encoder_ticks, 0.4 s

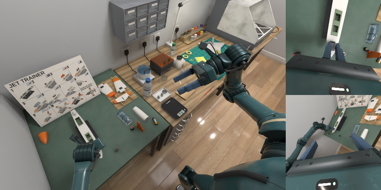R joints 54 42 -11 126 -94 90 37, 430 -145 1206, 48 70 -53, 56 -71 -43, 110. L joints 62 41 -67 84 -117 70 35, 591 215 890, 36 -15 -92, -10 -99 13, 14. Torso joints 409. Base. Camera 289 208 1582, 42 -46 -78, -72 -70 2
2665,2524,1918,3477,973,3067,2474,110,2758,2518,1288,3009,718,2844,2447,14,409,0,0,2048

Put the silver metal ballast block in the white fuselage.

2666,2524,1919,3477,974,3067,2475,110,2758,2517,1289,2998,721,2841,2437,0,409,0,0,2048
